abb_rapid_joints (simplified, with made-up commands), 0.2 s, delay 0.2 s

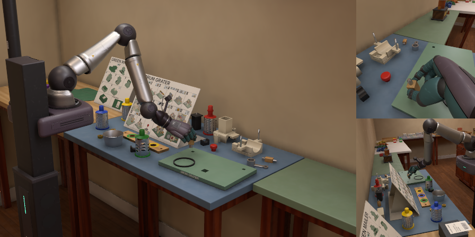R joints 3 65 -34 114 1 -42 87, 510 -296 969, 61 3 -79, 16 -98 8, 7, tips 16 32 124, 17 61 126, 6 45 63, -10 43 56, -22 42 51. Torso joints 849. Base. Camera -938 -1719 1759, 66 68 -32, 72 -69 0
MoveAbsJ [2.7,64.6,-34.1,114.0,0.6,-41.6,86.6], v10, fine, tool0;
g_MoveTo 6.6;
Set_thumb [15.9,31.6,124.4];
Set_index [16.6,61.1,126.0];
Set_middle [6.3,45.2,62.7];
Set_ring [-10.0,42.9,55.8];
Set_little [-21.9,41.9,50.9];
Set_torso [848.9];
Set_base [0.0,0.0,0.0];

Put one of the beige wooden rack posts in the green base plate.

MoveAbsJ [8.8,68.7,-27.5,113.9,5.0,-57.3,94.2], v150, fine, tool0;
g_MoveTo 0.0;
Set_thumb [18.1,47.5,119.5];
Set_index [18.4,45.6,120.8];
Set_middle [6.3,45.3,62.7];
Set_ring [-10.1,43.2,55.6];
Set_little [-21.6,41.9,51.0];
